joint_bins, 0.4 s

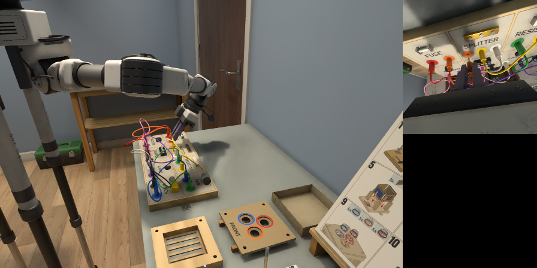R joints 52 95 -106 107 -62 96 51, 590 -7 872, -58 0 -81, 0 -100 0, 12. Torso joints 656. Base. Camera 455 -869 1285, 25 87 -43, 96 -28 -3

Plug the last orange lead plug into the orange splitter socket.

127 125 125 127 125 126 128 0 128 128 128 128
